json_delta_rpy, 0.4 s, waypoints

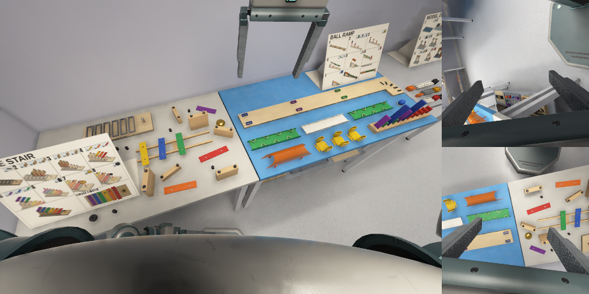R 511 -108 1268, 0 0 -100, 0 100 0, 128. L 163 72 829, 3 -78 -63, -12 62 -78, 128. Base. Head 1 58. Camera 121 1 1540, 52 1 -85, 2 -100 0

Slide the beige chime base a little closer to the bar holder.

{"right": {"position": {"x": -0.1, "y": 0.0, "z": 0.1}}, "left": {"position": {"x": 110.6, "y": -26.7, "z": 65.1}, "rotation": {"roll": 1.8, "pitch": -2.2, "yaw": -16.2}}, "base": {"forward": -0.1, "left": -0.1, "turn_left": 0.0}}
